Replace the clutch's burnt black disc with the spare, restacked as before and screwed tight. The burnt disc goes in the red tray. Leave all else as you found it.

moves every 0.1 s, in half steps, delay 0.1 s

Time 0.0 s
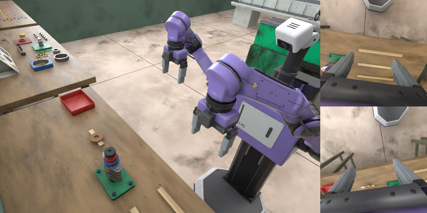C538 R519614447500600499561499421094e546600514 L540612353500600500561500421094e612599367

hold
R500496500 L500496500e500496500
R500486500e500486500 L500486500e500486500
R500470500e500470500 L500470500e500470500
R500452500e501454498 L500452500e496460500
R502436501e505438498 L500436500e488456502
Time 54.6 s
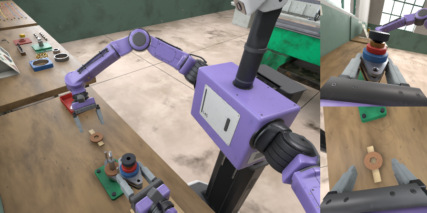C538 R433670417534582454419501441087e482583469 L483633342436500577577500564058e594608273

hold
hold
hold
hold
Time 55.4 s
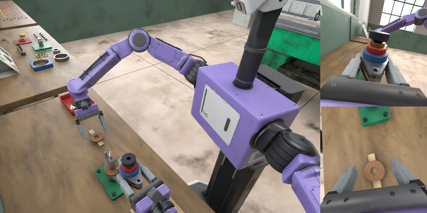C538 R436675414535582454420500440087e481584468 L483633342436500577577500564058e594608273

R504526503
R502516500
hold
R502502500
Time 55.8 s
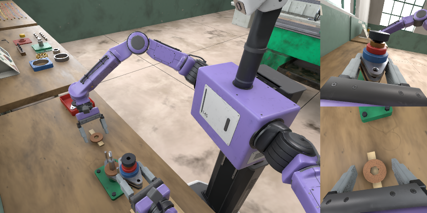C538 R436678414535582454420500440087e481586467 L483633342436500577577500564058e594608273

hold
R502500500500500500460
R502498500500500500460
R502498500500500500460
R502498500500500500460
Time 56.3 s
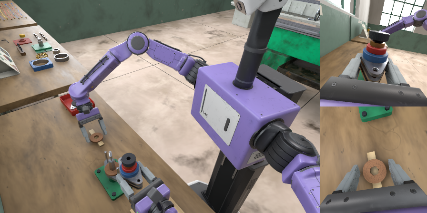C538 R436678414535582454420500440058e481586467 L483633342436500577577500564058e594608273

R502494502500500500490
R502472500500500500490
R504444497500502500490
R511414481
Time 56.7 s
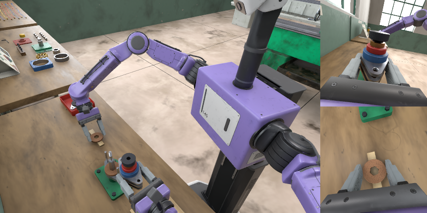C538 R436677414535582454420501440057e481584468 L483633342436500577577500564058e594608273

R523394465500506500500e531438508
R536392440500508500500
R547398423500510500500
R552406410500512500500
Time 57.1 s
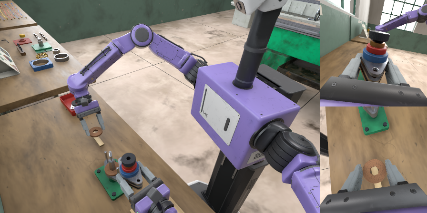C538 R439662408533582453418500443057e487574468 L483633342436500577577500564058e594608273

R555410404500512500500
R557412403500512500500
R558414401500512500500
R562422399500512500500
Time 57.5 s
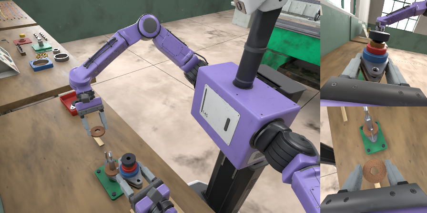C538 R446650395530582452415500447057e491567464 L483633342436500577577500564058e594608273

R562432395498512500500
R567448390
R568464386498506500500
R565482394
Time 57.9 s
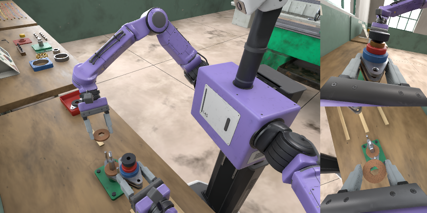C538 R455639379528582450412500452057e498560458 L483633342436500577577500564058e594608273

R554494410
R538500441
R520500468
hold
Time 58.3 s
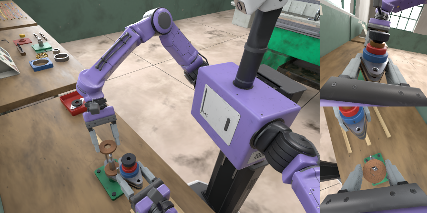C538 R464637364527582449411501454057e501558449 L483633342436500577577500564058e594608273

hold
hold
hold
R504518501
